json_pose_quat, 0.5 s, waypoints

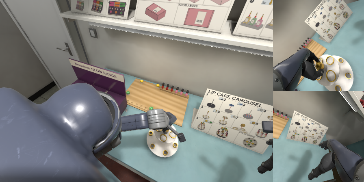R 480 -116 376, 0 0 -100, 100 0 0, 96, tips 15 -12 123, 21 106 124, 4 106 125, -13 107 122, -28 104 102. L 398 188 198, -1 0 -100, -100 -9 1, 12, tips 15 -28 124, 15 -66 125, 6 -44 69, -10 -40 61, -21 -39 55. Base. Head 51 46. Camera 85 63 788, 44 54 -72, 77 -63 0
{"right": {"position": [0.480, -0.116, 0.376], "rotation": [0.000, -0.707, -0.707, 0.002], "gripper": 0.096, "thumb": [0.015, -0.012, 0.123], "index": [0.021, 0.106, 0.124], "middle": [0.004, 0.106, 0.125], "ring": [-0.013, 0.107, 0.122], "little": [-0.028, 0.104, 0.102]}, "left": {"position": [0.398, 0.188, 0.198], "rotation": [0.000, 0.737, -0.676, -0.004], "gripper": 0.012, "thumb": [0.015, -0.028, 0.124], "index": [0.015, -0.066, 0.125], "middle": [0.006, -0.044, 0.069], "ring": [-0.010, -0.040, 0.061], "little": [-0.021, -0.039, 0.055]}, "base": [0.000, 0.000, 0.000], "head": [0.883, 0.797]}

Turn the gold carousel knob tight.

{"right": {"position": [0.479, -0.116, 0.377], "rotation": [0.000, -0.707, -0.707, 0.001]}, "left": {"position": [0.397, 0.188, 0.197], "rotation": [0.003, 0.349, -0.937, -0.001], "gripper": 0.000, "thumb": [0.016, -0.046, 0.119], "index": [0.018, -0.049, 0.120], "middle": [0.007, -0.044, 0.063], "ring": [-0.010, -0.041, 0.057], "little": [-0.021, -0.039, 0.052]}}
